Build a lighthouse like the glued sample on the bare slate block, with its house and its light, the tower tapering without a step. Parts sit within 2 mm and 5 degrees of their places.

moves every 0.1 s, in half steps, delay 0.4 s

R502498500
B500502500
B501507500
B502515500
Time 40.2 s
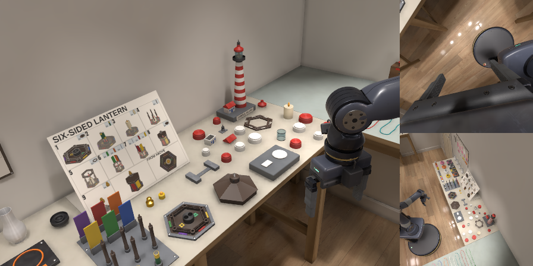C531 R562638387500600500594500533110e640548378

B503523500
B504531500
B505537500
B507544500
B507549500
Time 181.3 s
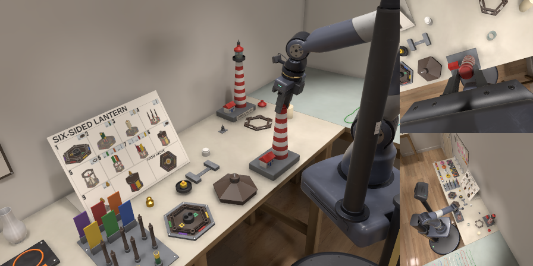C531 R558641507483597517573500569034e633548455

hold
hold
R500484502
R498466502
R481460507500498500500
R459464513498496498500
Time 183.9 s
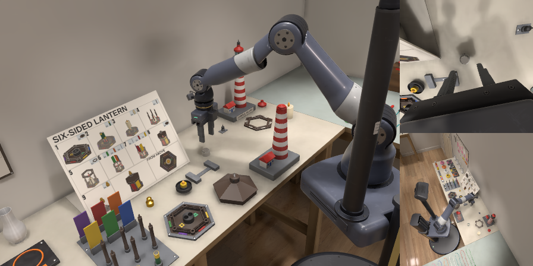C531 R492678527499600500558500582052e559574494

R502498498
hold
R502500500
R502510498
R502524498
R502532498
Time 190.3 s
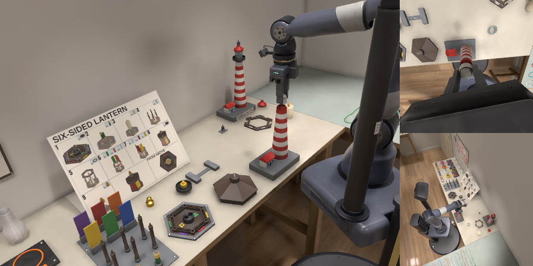C531 R559633506500600500557500582032e624547460

R502508500
hold
hold
R502502500500500500521
hold
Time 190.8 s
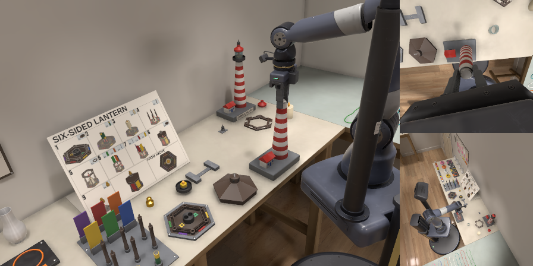C531 R559637506500600500557500582032e623547461

hold
hold
R500498500
hold
hold
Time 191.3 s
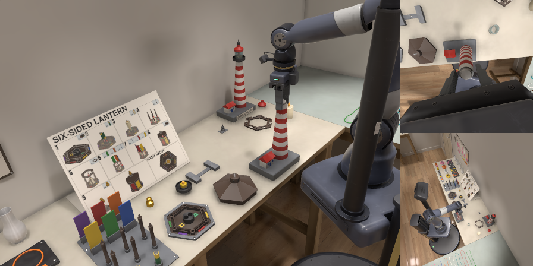C531 R559637506500600500557500582050e623547461

hold
R502482500
R502462502
R503438510
R506430523
R513456543
R517492564
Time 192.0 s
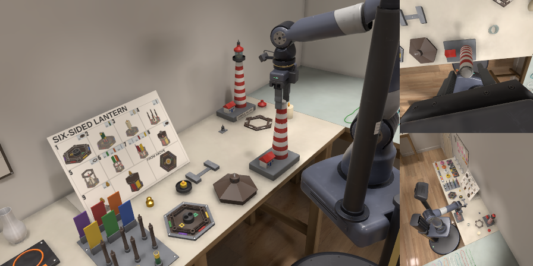C531 R559635506500600500557500582053e624547461

R520528576
R520552576500500500500
R518568574
R517574566
R517580560
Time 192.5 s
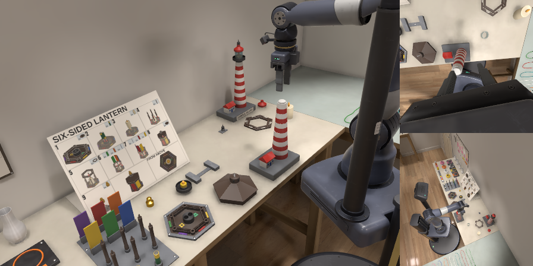C531 R562625517500600500557500582053e623547460

R516584553
R512588547
R511592539
R508592529
R506594521
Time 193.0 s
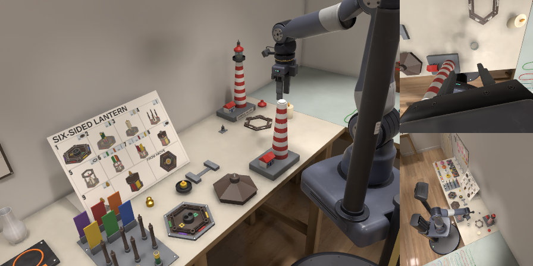C531 R566644536500600499557501582053e612547473

R505592514
R505586508
R504562504
R502540502
R502518498
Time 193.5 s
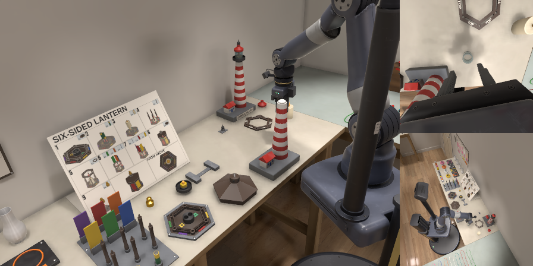C531 R568670544500600499557500582053e602552491

hold
hold
R500498500
R500500500
R500512500
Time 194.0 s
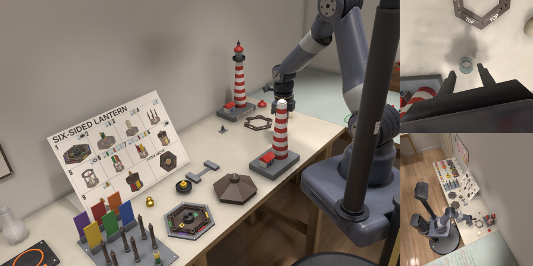C531 R569683545500600500557500582053e596557501

R500526500
R500536500
R502536500
R502528498
R502516498
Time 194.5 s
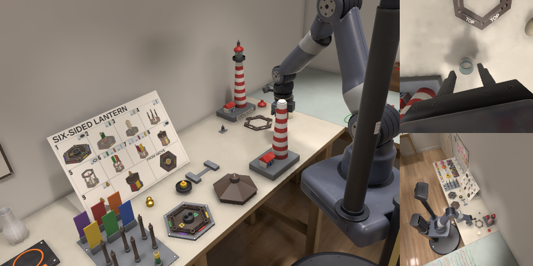C531 R568684545500600500557500582053e595557502

hold
R500500500
hold
hold
R502498500500500500476
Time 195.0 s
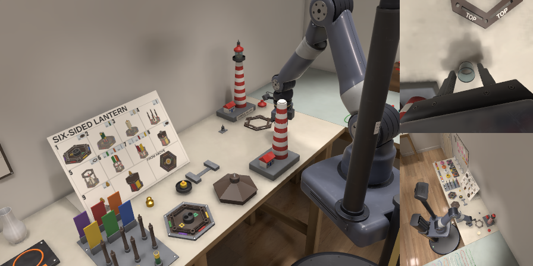C531 R568692545500600500557500582053e592561507

hold
hold
hold
hold
R502500498
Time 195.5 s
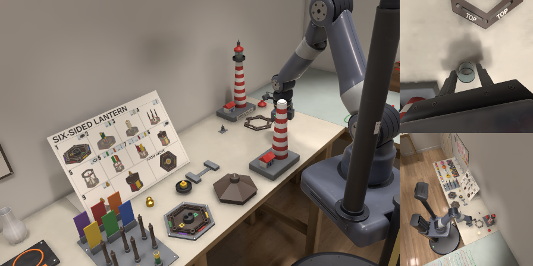C531 R568692546500600500557500582043e592561507

R502496498500500500493
R502482498500500500504
R498460500
R488434497500496502500
R473418492500490500500
R451422484500488500500
R429438480500488500500
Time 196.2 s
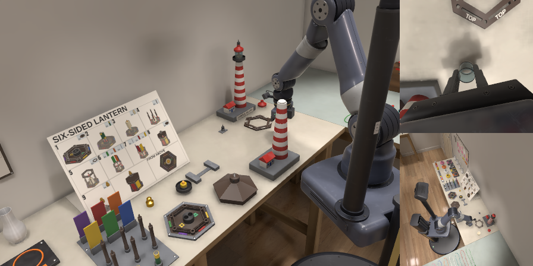C531 R568689545500600500557500582034e593560506

R412460475500488500500
R404476474500486500500
R402490474498486502500
R402500472498486502500
R404506468500486502500
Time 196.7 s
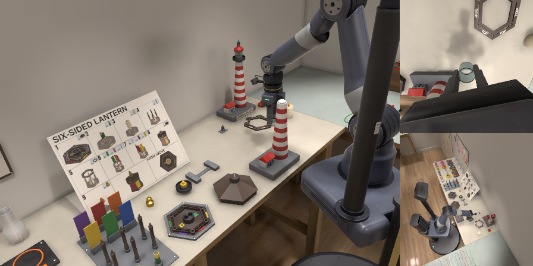C531 R555671542500600500549500587034e595554494

R405506464500484502500
R407506458500484500500
R411506455500484500500
R414506447500484502500
R420506441500486502500
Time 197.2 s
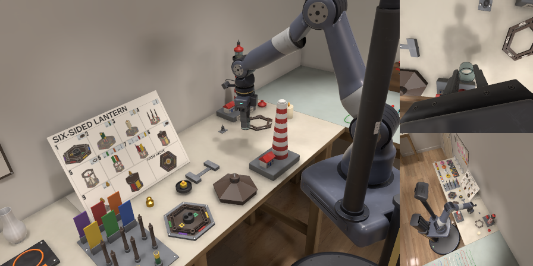C531 R528670534500600500537500593034e583558493

R423506434500486502500
R426506428500484502500
R432504424500484502500
R438504423500486500500
R442506417498486500500
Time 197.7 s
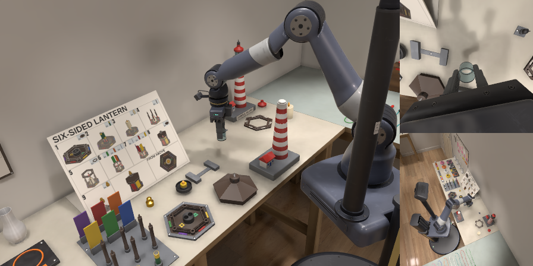C531 R504672520500600500523500597034e569565490

R445508415498486500500
R446508417500486502500
R444510417500488502500
R446516417500488500500
R454520428500490500500
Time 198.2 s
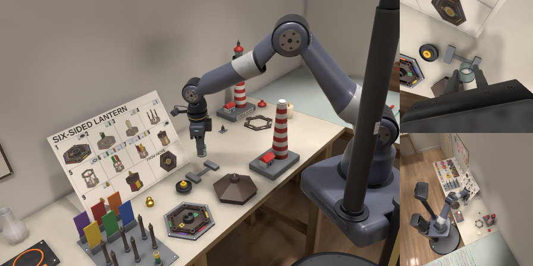C531 R486674498500600500509500600034e558571481

R470524449500494502500
R488522477498496502500
R496512494
hold
R502500500
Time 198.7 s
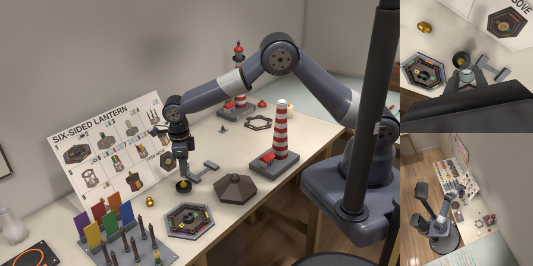C531 R472678477500600500498500600034e548579471

hold
R504500500502500502500
R504510500501500514500
R506520500500500526500
R508522501500500530500
R508516501498500526500
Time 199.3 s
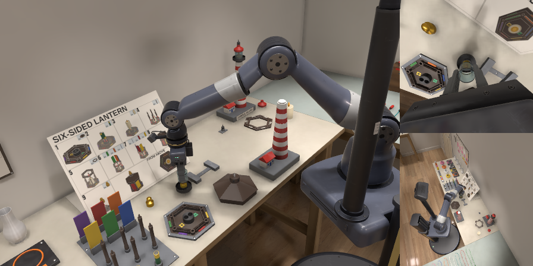C531 R471681476500600499497501600034e546582470

R504510500499500516500
R502506500
R498504500
R498502500
R496502500501500488500
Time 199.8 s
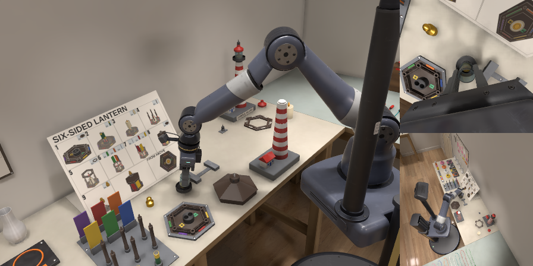C531 R472686476479598499497501600034e551576470

R496504500500500476500
R496510500500500470500
R498508500500500472500
R500504500501500482500
R502502500
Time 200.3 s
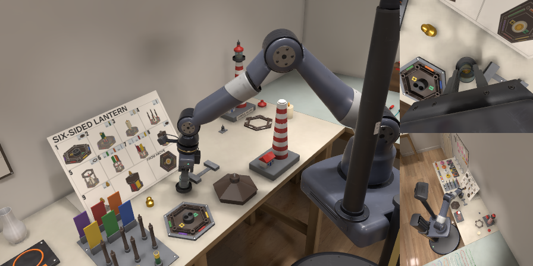C531 R471687475484599499497500600034e550577470

hold
hold
R502500500500500500523
hold
hold
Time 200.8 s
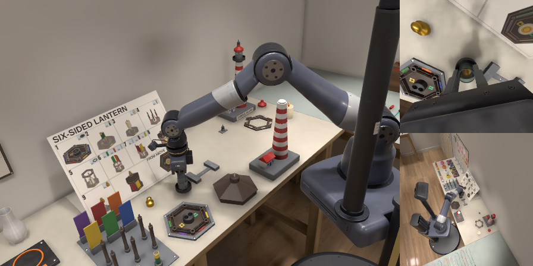C531 R470688475500600500497500600034e543586470

hold
hold
hold
hold
hold
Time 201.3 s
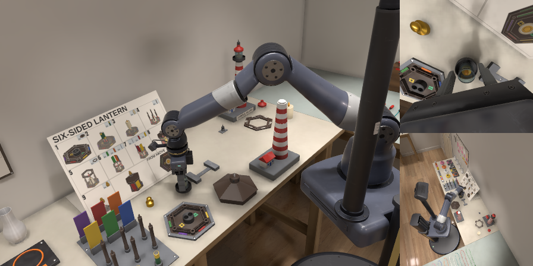C531 R470689476500600500497500600057e543586470

R502498500500500500517
hold
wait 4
R504506500
R504520500
R502524500
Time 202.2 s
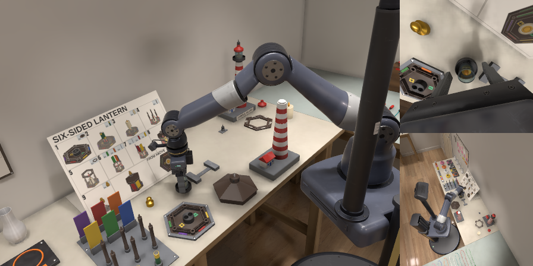C531 R470689476500600500497500600074e543586470

R502520500
R502510498
hold
hold
hold
R502498500500500500472
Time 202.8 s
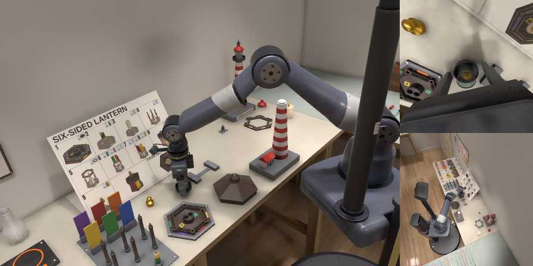C531 R470693476500600500497500600074e542588470

hold
hold
hold
hold
hold
R502492500
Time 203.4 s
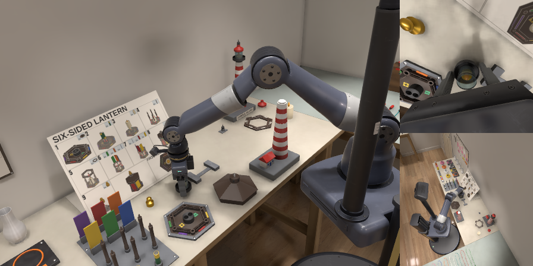C531 R471694475500600500497500600059e541588470

R502480500
R512460505500502502500
R529442510500504500500
R549430516500506500500
R563428521500508500500
R570430526500510500500
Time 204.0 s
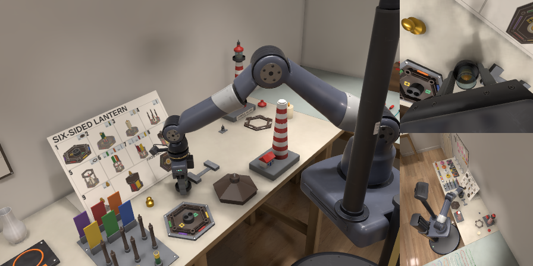C531 R471692475500600500497500600055e542587470

R574432526500510498500
R578432526500510498500
R576434526500510500500
R576434526500512500500
R578436526500512498500
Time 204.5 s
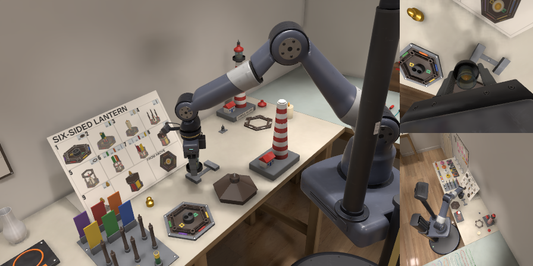C531 R483675480499600500504500600055e556571472

R580436526500512498500
R580436526500512500500
R580436528500512500500
R578438528500512498500
R580438528500512498500
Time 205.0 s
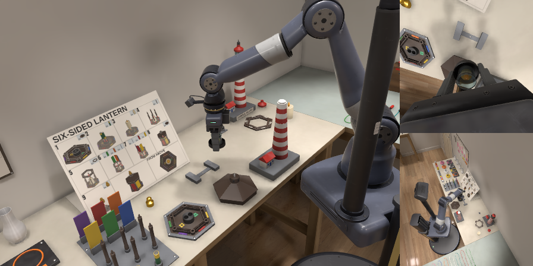C531 R504657487499600500514500599055e577556473

R580440526500510498500
R582440529500510500500
R582440529500512500500
R584442531500512498500
R586446531500510498500
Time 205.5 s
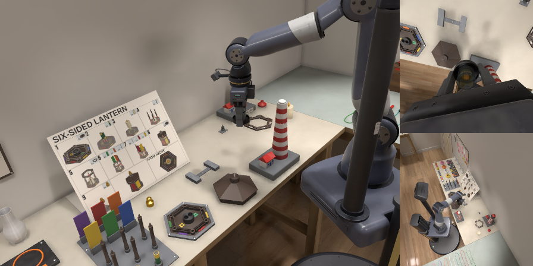C531 R525640495500600500525500597055e600548471

R580460528500508498500
R574478526500506500500
R555496520500506500500
R527510510
R508514505
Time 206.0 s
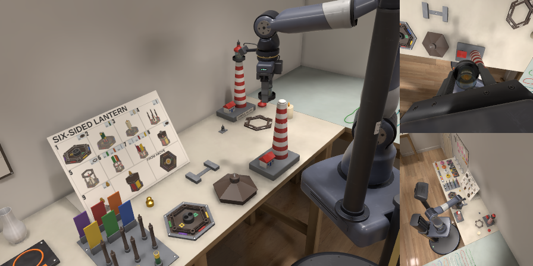C531 R547625503499600500535501594055e620546464

R502508502
R500502500
hold
hold
R500512500
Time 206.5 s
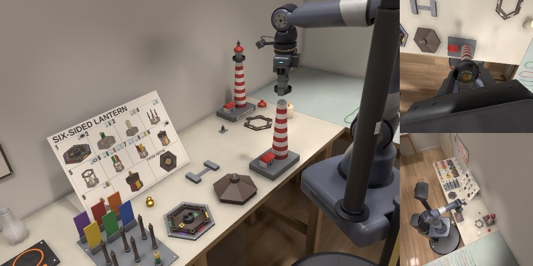C531 R559624507499600500538501592055e627547459

R500524500
R502528500
R502524500
R502518500
R502512500
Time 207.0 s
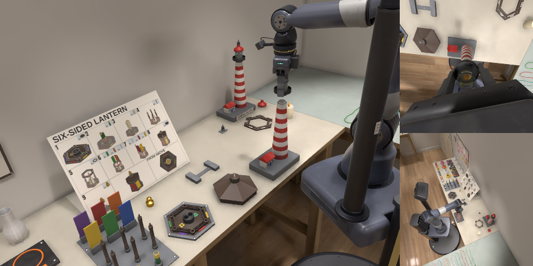C531 R559625506500600500538500592055e626547459

R500510500
R500508502
hold
R502500500
hold
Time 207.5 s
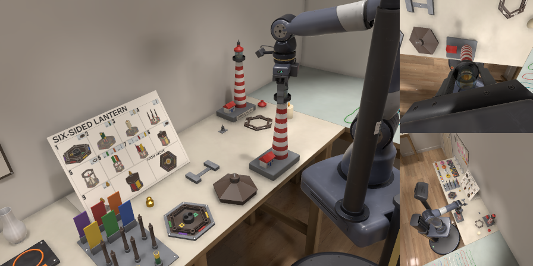C531 R559631506500600500538500592055e625547460

hold
R502500500500500500513
hold
hold
hold
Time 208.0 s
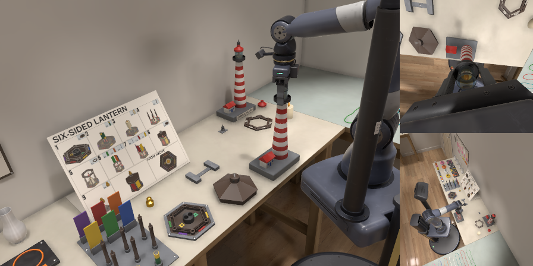C531 R559632506500600500538500592055e625547460

hold
hold
R500480502
R502454502
R506426506
R509406517
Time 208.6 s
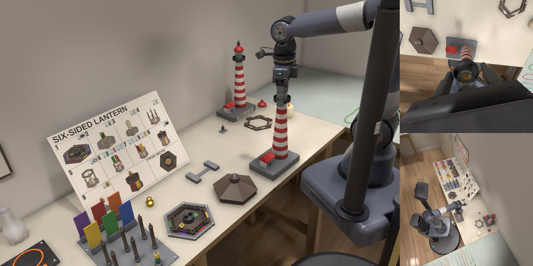C531 R559632506500600500538500592068e625547460

R517410539
R525428562
R534472581
R539508593
R541536596
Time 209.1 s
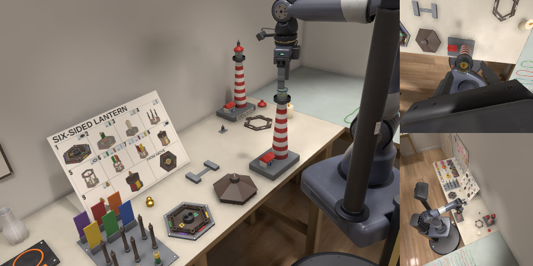C531 R560615509499600500538500592068e627547458

R539552589
R535560587
R531564585
R525566586
R521566588
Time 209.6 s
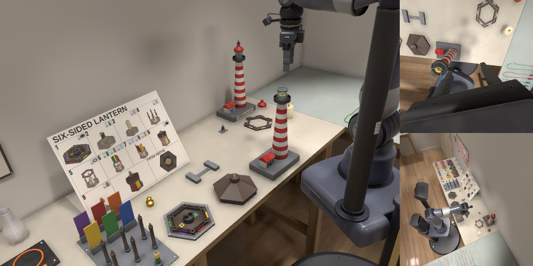C531 R569613532499600499538501592068e620546463

R515566589
R507564589
R501566588
R495566588
R491566588
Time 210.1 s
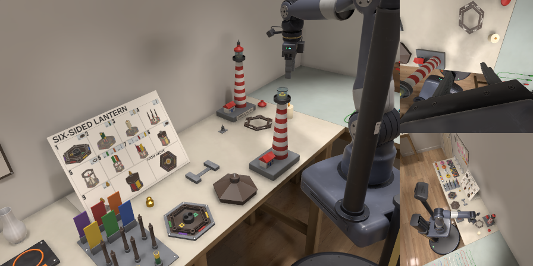C531 R576631555500600499539501592068e611548480

R485564587
R479564587
R473564586
R471562584
R469564584
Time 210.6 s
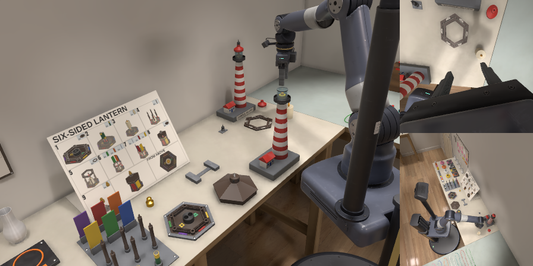C531 R575648579500600499538501592068e603556504

R469564582
R467566582
R470568578
R472566568
R482554545
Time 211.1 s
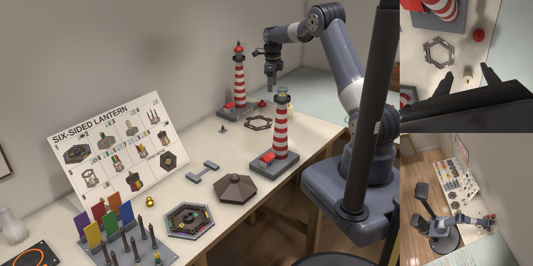C531 R568665603500600499538501592068e596574526

R490538521
R498518506
hold
hold
hold
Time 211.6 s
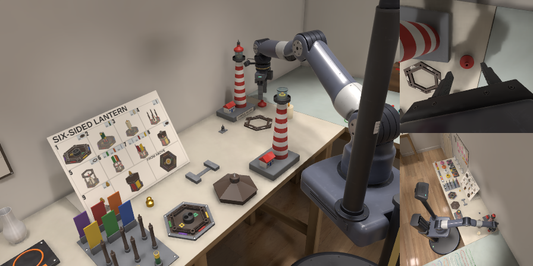C531 R562682620500600499538501592068e590600543

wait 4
R502514496500500500492
R502530496
R502542496
R502540498
R502530498
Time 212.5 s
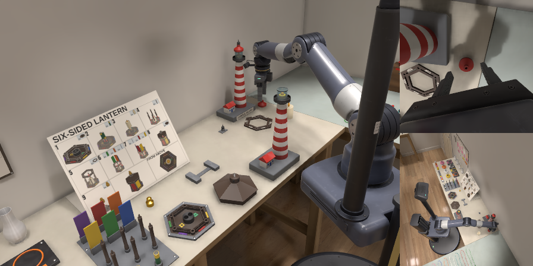C531 R561684620500600500538500592068e589602544

R500518500
R500508500
hold
R502498498
hold
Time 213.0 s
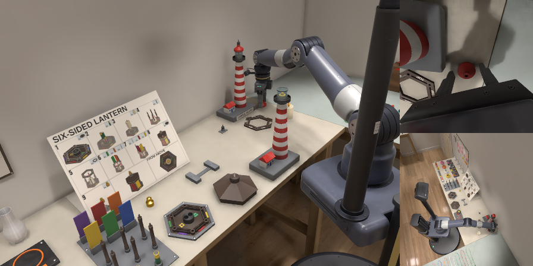C531 R561693620500600500538500592060e589605545

R502498498500500500472
hold
hold
hold
hold
hold
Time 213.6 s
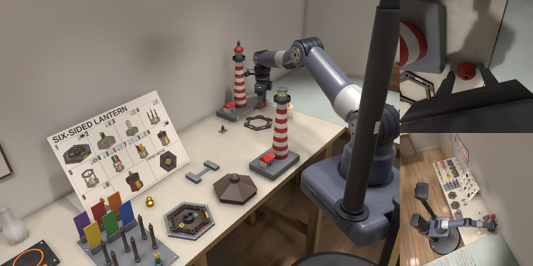C531 R561694620500600500538500592054e589606545

R500494498
R502478498
R502456494
R510430477
R517414457
R525410438
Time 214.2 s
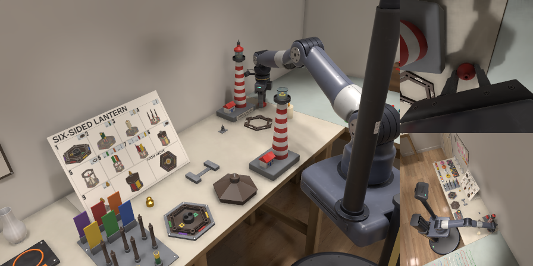C531 R561694620500600499538500592041e588606545

R528420424
R531430416
R533438414
R533440412
R533442410
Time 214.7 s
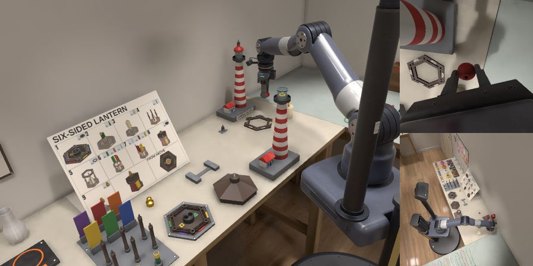C531 R564676612500600500538500592041e592588537

R529442408
R525444408
R518444405
R514442405
R506442404
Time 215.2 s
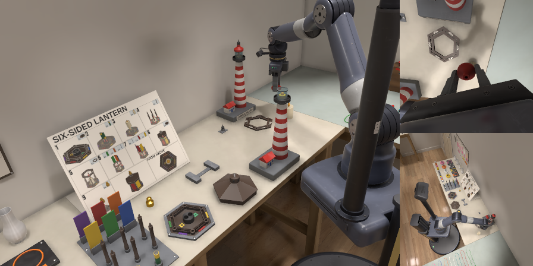C531 R573659589500600500538500592041e599565516

R500440406
R493442407
R487444409
R479444410
R473442408
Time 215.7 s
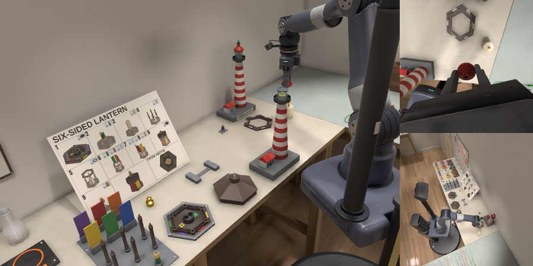C531 R577644564500600500538500592041e607551492

R469444409
R465446413
R463446413
R463448413
R463454415
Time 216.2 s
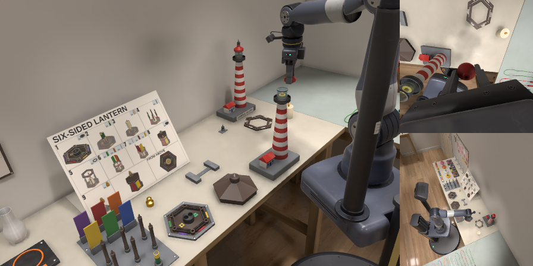C531 R573629539500600500538500592041e615546469

R464462419
R475484442
R485502467
R493506489
R498502498
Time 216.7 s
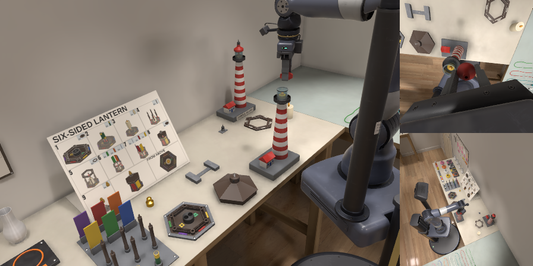C531 R563615515500600500538500592041e625547458

R500500500
hold
hold
hold
R500500502
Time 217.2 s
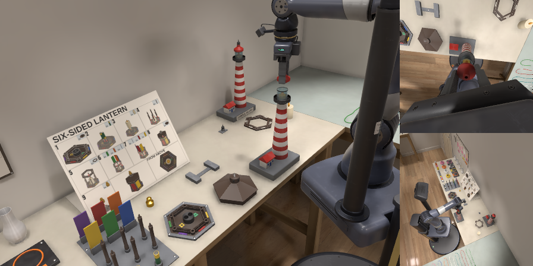C531 R559614506500600500539501592041e628547458

hold
hold
R502500502
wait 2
R502512500
R502524502
R502528502
R502524500
R502518500
